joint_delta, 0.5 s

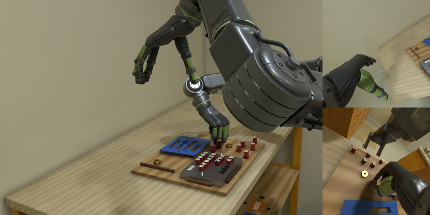R joints 79 35 -87 72 114 -103 -120, 452 -199 43, 0 1 -100, -93 36 0, 1, tips 15 34 124, 16 57 125, 7 43 72, -10 40 63, -21 39 57. L joints 117 58 -73 109 -93 100 -130, 443 253 369, 0 0 -100, -100 0 0, 96, tips 15 12 123, 21 -106 124, 4 -106 125, -13 -107 122, -28 -104 102. Torso joints 420. Base. Camera 147 936 515, 40 -87 -27, -91 -41 -5

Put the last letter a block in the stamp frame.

R549475496571516487590499t501511497i502490496m500500494r500500496l500500497 L500501500500500500500500
